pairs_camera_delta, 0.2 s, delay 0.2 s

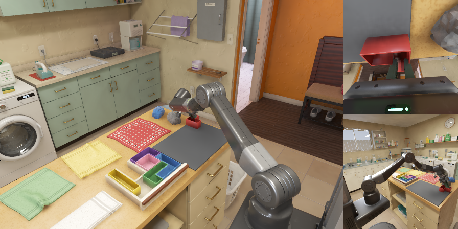R 144 18 1554, 36 55 75, -76 -29 58, 16. Camera 807, -3 -88 -48

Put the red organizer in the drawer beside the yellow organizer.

position x=+0 y=-9 z=-5 rotation rx=-0.2 ry=+0.0 rz=+0.1 grip=+5
